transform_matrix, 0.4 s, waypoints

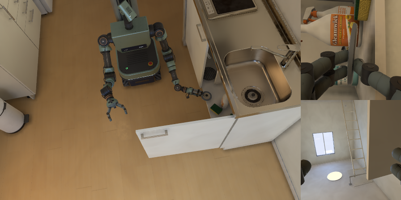R 785 -191 479, 95 30 -1, -30 95 -1, 105, tips 0 -62 146, 12 61 146, -12 61 147. L 536 537 38, 51 86 -1, 0 -1 -100, 2, tips 0 10 144, 12 -9 146, -12 -10 146. Camera 1495 103 2041, -45 -2 -89, 16 98 -11
right matrix: -0.008 -0.297 0.955 0.785 -0.010 0.955 0.297 -0.191 -1.000 -0.008 -0.010 0.479; gripper: 0.105; thumb: 0.000 -0.062 0.146; index: 0.012 0.061 0.146; middle: -0.012 0.061 0.147
left matrix: 0.860 -0.002 0.510 0.536 -0.510 -0.009 0.860 0.537 0.003 -1.000 -0.009 0.038; gripper: 0.002; thumb: 0.000 0.010 0.144; index: 0.012 -0.009 0.146; middle: -0.012 -0.010 0.146

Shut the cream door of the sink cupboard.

right matrix: -0.008 -0.297 0.955 0.785 -0.011 0.955 0.297 -0.191 -1.000 -0.008 -0.010 0.479; index: 0.012 0.061 0.147
left matrix: 0.752 -0.212 0.624 0.653 -0.659 -0.201 0.725 0.462 -0.028 -0.956 -0.291 0.101; gripper: 0.000; thumb: 0.000 -0.013 0.131; index: 0.012 0.010 0.137; middle: -0.012 0.008 0.138
